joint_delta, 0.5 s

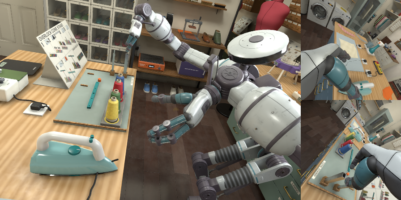R joints 112 61 -42 95 110 -88 -56, 739 -352 1085, 31 5 -95, 6 100 7, 19, tips 21 30 153, 23 85 154, 8 54 93. L joints 47 99 19 142 -123 93 -15, 603 433 1163, 89 -13 -43, -4 -97 22, 119, tips 21 14 152, 30 -130 154, 6 -130 154. Torso joints 271. Base. Camera 684 951 1523, -9 -85 -51, -98 0 18

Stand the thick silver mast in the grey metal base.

R501499500495501492492498t500502501i499500501m501500500 L500500500500500500500500 B500500500
